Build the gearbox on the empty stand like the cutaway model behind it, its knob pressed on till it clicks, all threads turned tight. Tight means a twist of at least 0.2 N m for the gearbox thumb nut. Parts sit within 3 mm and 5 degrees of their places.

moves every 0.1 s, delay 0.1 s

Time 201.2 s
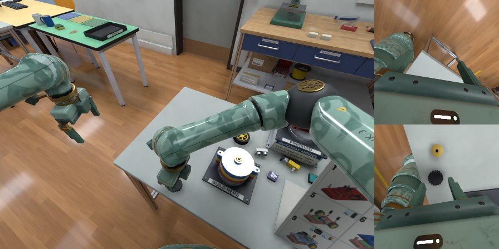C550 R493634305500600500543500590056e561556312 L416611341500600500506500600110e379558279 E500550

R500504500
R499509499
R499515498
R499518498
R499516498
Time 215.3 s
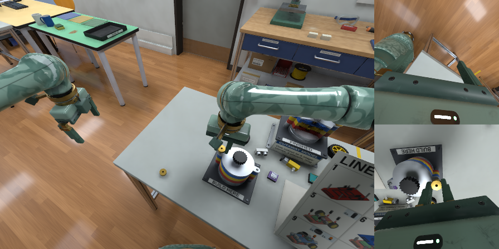C550 R531617325500600500407500535023e599554303 L416611341500600500506500600110e379558279 E500550

R500504500
R500506500
R500508500
R500500500
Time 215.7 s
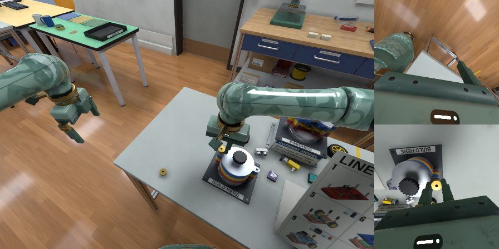C550 R531618325500600500407500536023e599554303 L416611341500600500506500600110e379558279 E500550

hold
hold
hold
hold
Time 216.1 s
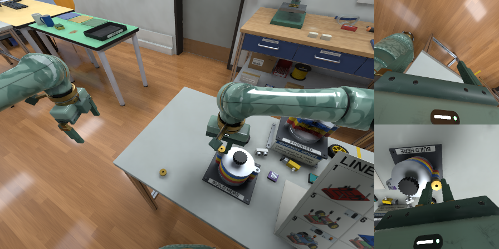C550 R531618325500600500407500536023e599554303 L416611341500600500506500600110e379558279 E500550

hold
R500499499500523500506
R500499499500545500500
R501499500500554500500
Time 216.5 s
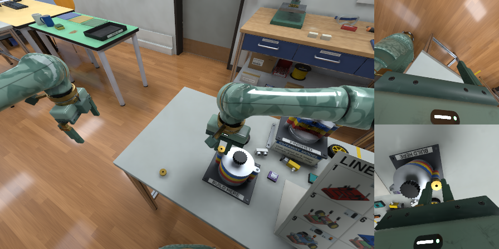C550 R530618325500600500417500556023e599554303 L416611341500600500506500600110e379558279 E500550

R501500500500554500500
R500500499500555499500
R500500499499556499500
R500500500499556500500
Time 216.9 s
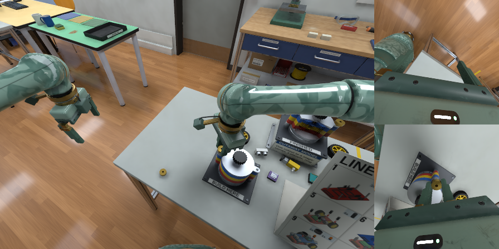C550 R531618325500600500482500598023e599549304 L416611341500600500506500600110e379558279 E500550

R500500500500555500500
R500500499500555500500
R500500499499555500500
R500500499499556500500
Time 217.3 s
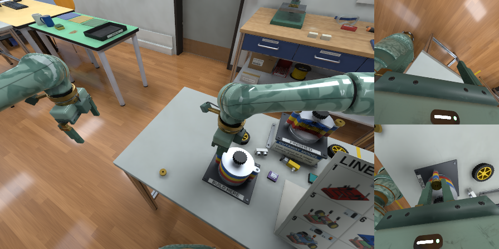C550 R531618325500600500559500581023e598545305 L416611341500600500506500600110e379558279 E500550

R500500500500555499500
R500500500500555499500
R500500500500556500500
R500500499500555500500
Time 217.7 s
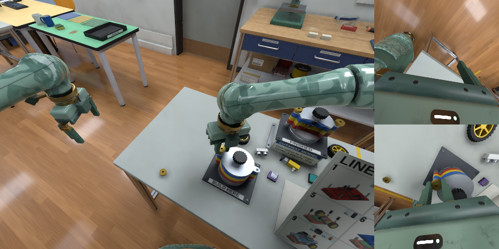C550 R531618325500600500599500512023e597540305 L416611341500600500506500600110e379558279 E500550

R500500499500555500500
R500500499499555499500
R500500500499552500500
R500500500500533500500
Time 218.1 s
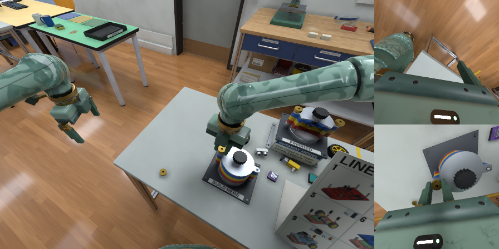C550 R531618325500600500577500437023e595535306 L416611341500600500506500600110e379558279 E500550

R501500500501508500510
R500500499501479500509
R500500500500455500500
R500500500500444500500
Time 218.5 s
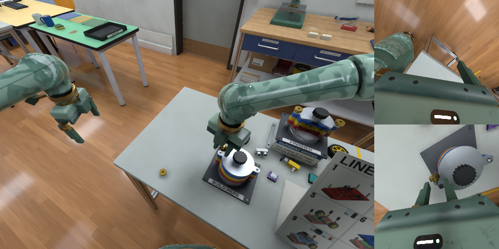C550 R531618325500600500579500439032e595534306 L416611341500600500506500600110e379558279 E500550

R500500500500442501500
R500499499500442501500
R500499500501442500500
R500500500501441500500
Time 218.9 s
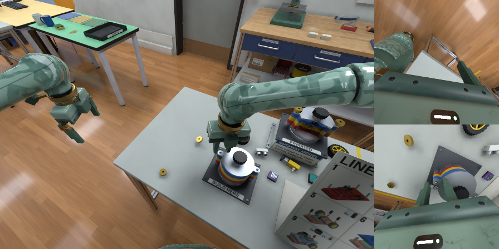C550 R531618325500600500598500519032e597539305 L416611341500600500506500600110e379558279 E500550

R500500499500441500500
R500499500500442500500
R500500500500443501500
R500500500500442501500
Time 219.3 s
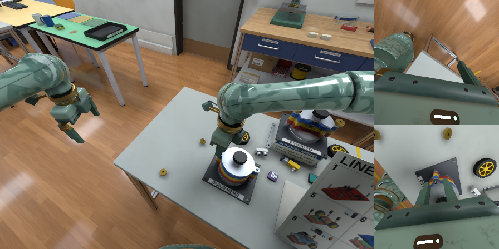C550 R531618325500600500549500587032e598544305 L416611341500600500506500600110e379558279 E500550

R500500499501442500500
R500499499501441500500
R500499500500442500500
R500500500500442500500
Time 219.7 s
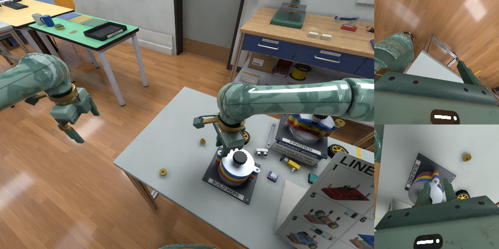C550 R531618325500600500466500594032e599549304 L416611341500600500506500600110e379558279 E500550

R500500500500442501500
R500500499500443501500
R500500499501441501500
R500499499501441500500
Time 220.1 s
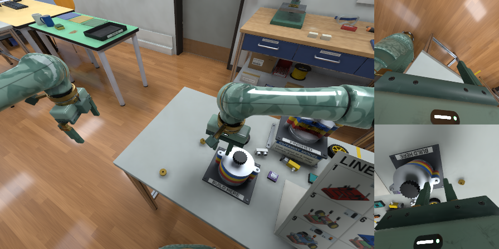C550 R530618325500600500407500537032e599553303 L416611341500600500506500600110e379558279 E500550

R500499500501441500500
R500500500500442500500
R501500500500447500500
R500500500500466501500
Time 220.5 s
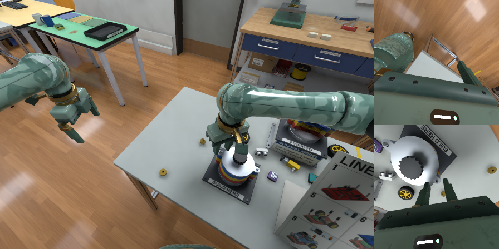C550 R531618325500600500411500454032e599557302 L416611341500600500506500600110e379558279 E500550

R500500499500491501488
R500500499500522500500
R500499499500546499500
R500499500500557499500e500493502
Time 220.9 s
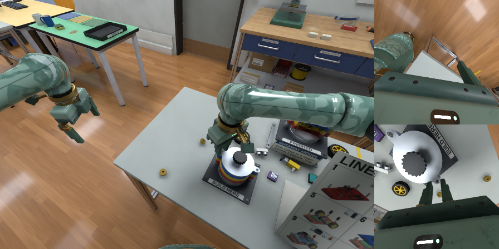C550 R531618325500600500410500456020e599558302 L416611341500600500506500600110e379558279 E500550

R500500500500558500500
R500500500500558500500
R500499499500558500500
R500499499500558500500
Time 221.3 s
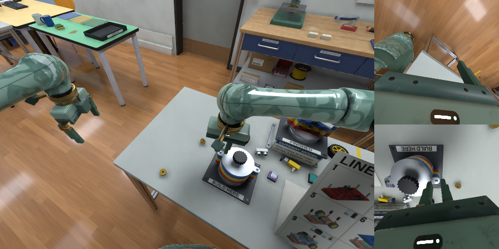C550 R531618325500600500408500539020e599555303 L416611341500600500506500600110e379558279 E500550

R501499500499558499500
R501500500499558499500
R500500499500558500500
R500499499500558500500
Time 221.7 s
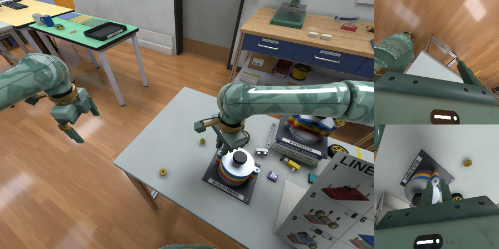C550 R531618325500600500470500595020e599550304 L416611341500600500506500600110e379558279 E500550

R500499499500558500500
R500500499499558499500
R500500500499558500500
R500499500500558500500
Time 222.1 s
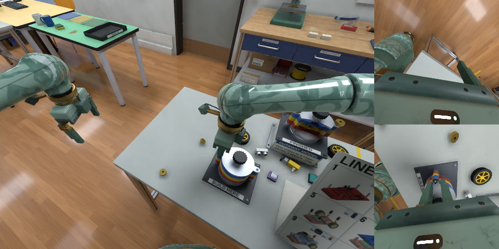C550 R531618325500600500552500585020e598545304 L416611341500600500506500600110e379558279 E500550

R500499499500558499500
R500499499499558499500
R500500500500558500500
R500500500500558500500
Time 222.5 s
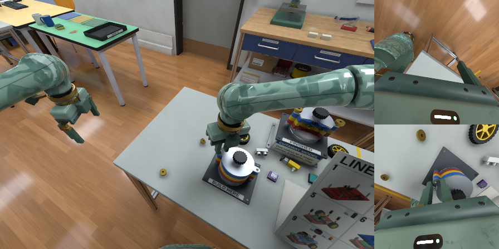C550 R531618325500600500599500517020e597540305 L416611341500600500506500600110e379558279 E500550

R500499499500558500500
R500499499500558500500
R500499499500554500500
R500500500500534500500
